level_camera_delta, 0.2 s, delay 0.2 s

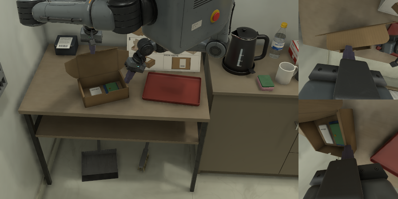R -96 1120 1345, -45 88 -16, 82 48 30, 0. L -254 931 1335, -6 98 17, 100 6 1, 0. Base. Camera 1202, 1 68 73, 100 -2 0

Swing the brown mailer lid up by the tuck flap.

R501504500500500499500 L504535488500500500501 B500500500
